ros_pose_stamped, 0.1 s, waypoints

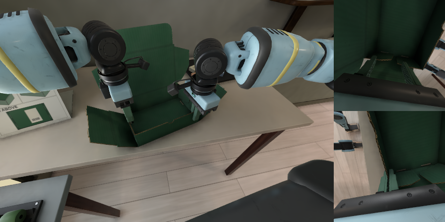R 481 -203 48, 1 -1 -100, 99 13 1, 2. L 546 18 84, 2 0 -100, -99 -13 -2, 70. Base. Head -17 48. Camera 232 -23 397, 64 -20 -74, -29 -96 0
right_pose: {position: {x: 0.4812, y: -0.2026, z: 0.0479}, orientation: {x: 0.658, y: 0.753, z: 0.000, w: 0.004}}
right_gripper: {position: 0.0024}
left_pose: {position: {x: 0.5460, y: 0.0180, z: 0.0842}, orientation: {x: -0.752, y: 0.659, z: -0.010, w: 0.007}}
left_gripper: {position: 0.0699}
base: {forward: 0.0000, left: 0.0000, turn_left: 0.000}
head: {pan: -0.298, tilt: 0.839}

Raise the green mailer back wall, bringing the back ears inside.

right_pose: {position: {x: 0.4829, y: -0.2037, z: 0.0417}, orientation: {x: 0.670, y: 0.742, z: -0.008, w: 0.012}}
right_gripper: {position: 0.0000}
left_pose: {position: {x: 0.5461, y: 0.0177, z: 0.0796}, orientation: {x: -0.749, y: 0.663, z: -0.002, w: 0.002}}
left_gripper: {position: 0.0698}
base: {forward: 0.0001, left: 0.0000, turn_left: 0.000}
head: {pan: -0.299, tilt: 0.837}
